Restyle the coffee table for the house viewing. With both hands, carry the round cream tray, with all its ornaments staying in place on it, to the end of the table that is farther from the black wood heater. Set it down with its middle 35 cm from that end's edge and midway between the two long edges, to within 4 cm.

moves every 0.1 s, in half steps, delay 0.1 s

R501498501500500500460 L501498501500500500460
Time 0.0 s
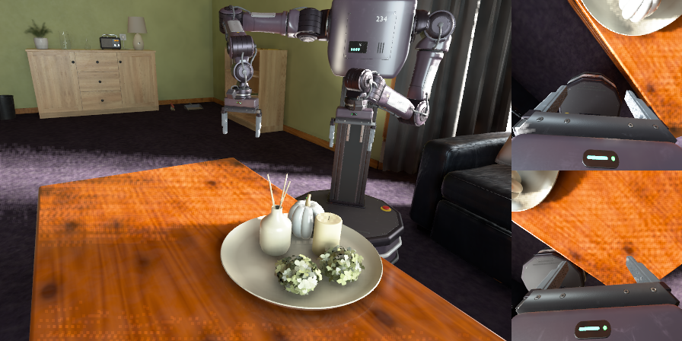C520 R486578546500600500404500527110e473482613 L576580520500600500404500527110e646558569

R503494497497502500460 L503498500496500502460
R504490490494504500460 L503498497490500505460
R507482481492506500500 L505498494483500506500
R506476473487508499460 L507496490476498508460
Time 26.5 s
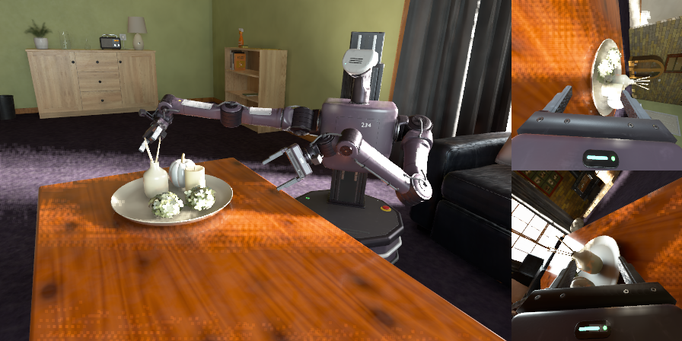C520 R390599582490529405430566527085e473573614 L512606518414549487450415515099e634614515

hold
hold
hold
hold
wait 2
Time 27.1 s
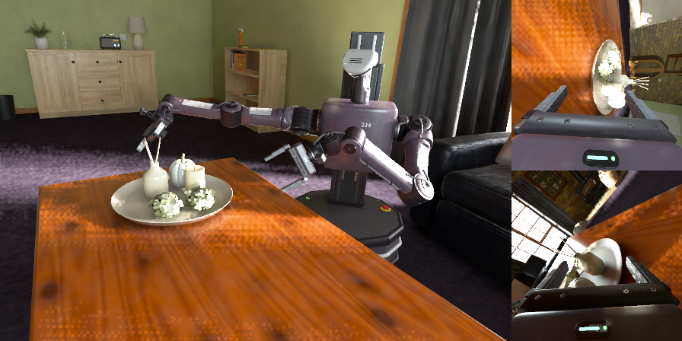C520 R390598583490526404430566526110e473573615 L514605518414549487449415515110e635614515

R504496501
hold
hold
hold
hold
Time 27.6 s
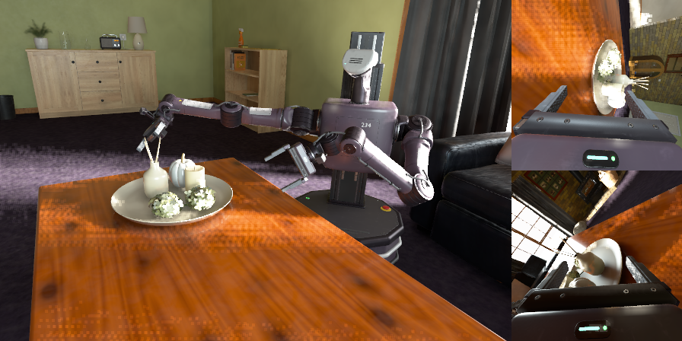C520 R390598583490526404430566526110e473573615 L514605518414549487449415515110e635614515

hold
hold
hold
hold
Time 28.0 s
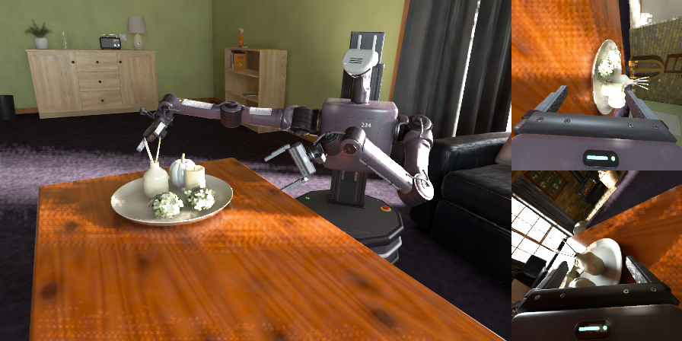C520 R390598583490526404430566526110e473573615 L514605518414549487449415515110e635614515

hold
hold
hold
hold
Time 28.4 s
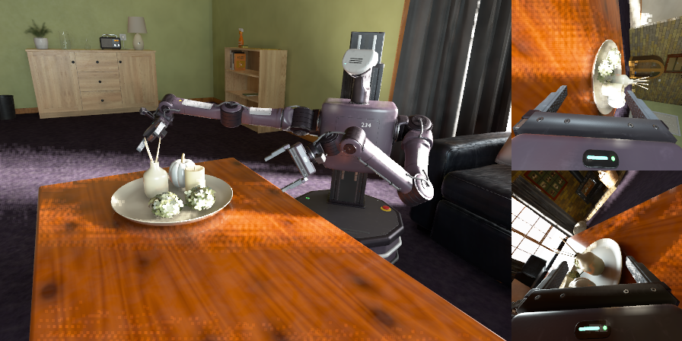C520 R390598583490526404430566526110e473573615 L514605518414549487449415515110e635614515

done
